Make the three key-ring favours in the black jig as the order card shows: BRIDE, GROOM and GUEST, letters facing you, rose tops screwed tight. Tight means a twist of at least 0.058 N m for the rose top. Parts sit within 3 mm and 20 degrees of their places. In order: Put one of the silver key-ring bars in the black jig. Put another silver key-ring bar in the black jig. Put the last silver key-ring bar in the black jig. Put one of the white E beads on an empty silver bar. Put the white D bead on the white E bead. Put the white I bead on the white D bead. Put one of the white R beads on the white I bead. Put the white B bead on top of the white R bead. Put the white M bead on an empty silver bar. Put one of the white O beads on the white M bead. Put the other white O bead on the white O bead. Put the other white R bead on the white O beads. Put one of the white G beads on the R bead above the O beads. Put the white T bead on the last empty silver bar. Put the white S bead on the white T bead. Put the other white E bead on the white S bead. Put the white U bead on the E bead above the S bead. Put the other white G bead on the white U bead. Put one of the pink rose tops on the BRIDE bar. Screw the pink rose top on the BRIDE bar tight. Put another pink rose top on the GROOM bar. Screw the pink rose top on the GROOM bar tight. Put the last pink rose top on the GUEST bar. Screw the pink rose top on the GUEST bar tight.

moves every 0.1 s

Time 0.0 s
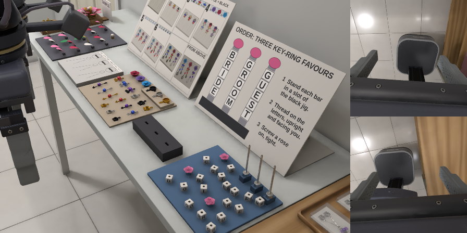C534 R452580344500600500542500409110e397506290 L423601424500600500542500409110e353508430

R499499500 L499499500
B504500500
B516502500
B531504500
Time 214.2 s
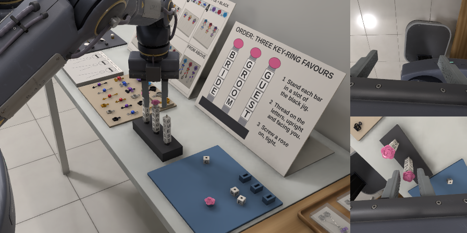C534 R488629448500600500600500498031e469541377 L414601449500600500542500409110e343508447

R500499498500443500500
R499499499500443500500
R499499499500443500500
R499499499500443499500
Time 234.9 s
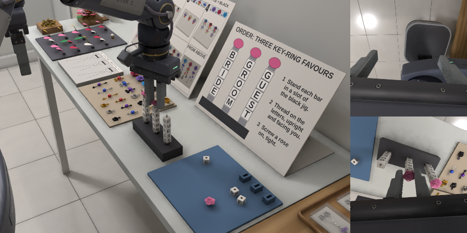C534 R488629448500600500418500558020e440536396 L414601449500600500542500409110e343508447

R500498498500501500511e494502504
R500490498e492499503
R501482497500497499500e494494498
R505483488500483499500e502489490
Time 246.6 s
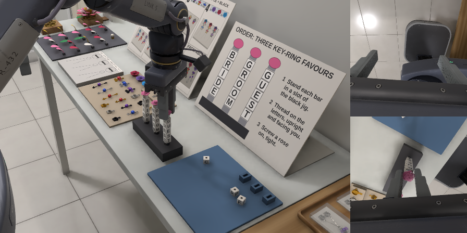C534 R495628437500600500446500416021e459532379 L414601449500600500542500409110e343508447

R499502499500557500500
R499502499500557500500
R499502499500558499500
R499502499500558499500
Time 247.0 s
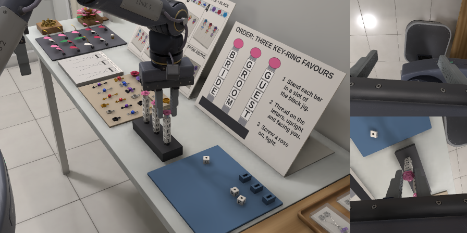C534 R494628437500600500401500485021e452531384 L414601449500600500542500409110e343508447

R499502499500556500500
R500502499500540500500
R499502499500520500500
R499502498500512500500
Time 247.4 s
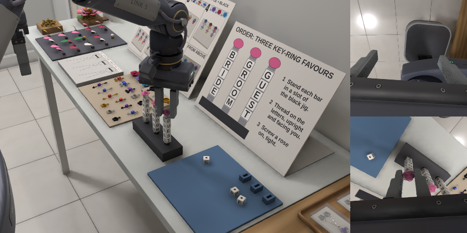C534 R495628437500600500406500534021e448531387 L414601449500600500542500409110e343508447

R499502498500511500500
R499502498500511500500
R499502498500510500515
R499502499500506500509
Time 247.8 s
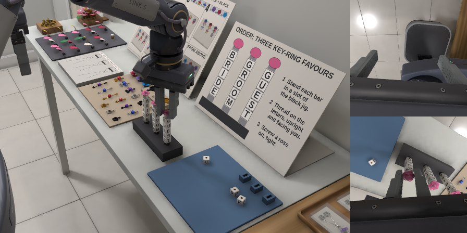C534 R495628437500600500412500547021e447531388 L414601449500600500542500409110e343508447

hold
hold
hold
hold
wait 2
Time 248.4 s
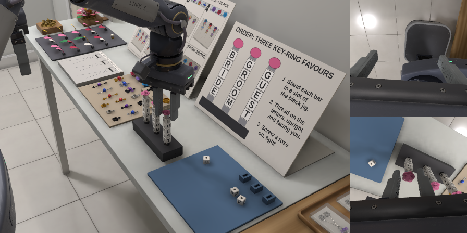C534 R494629437500600500413500548030e447532388 L414601449500600500542500409110e343508447

R499499498500486499500
R499499498500470499500
R500499499500456500500e515498489
R500499499500448500500
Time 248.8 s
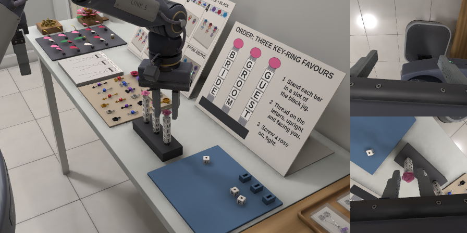C534 R494629437500600500402500521030e450531386 L414601449500600500542500409110e343508447

R500499499500445500500
R499499499500443500500
R500499499500443500500
R499499498500444500500
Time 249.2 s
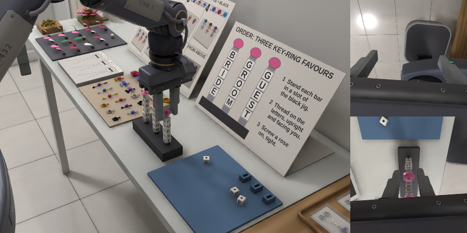C534 R494629437500600500426500433030e456531381 L414601449500600500542500409110e343508447

R499499498500444500500
R500499499500443500500
R500499499500444500500
R499499499500445500500
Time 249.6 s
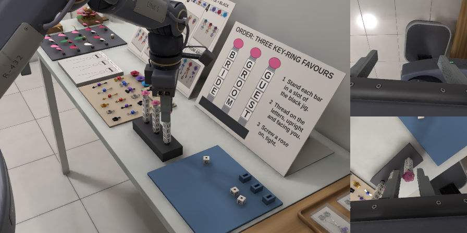C534 R495629437500600500501500400030e462532376 L414601449500600500542500409110e343508447

R499499499500443500500
R500499499499444500500
R500500499499444500500
R499500499500443500500
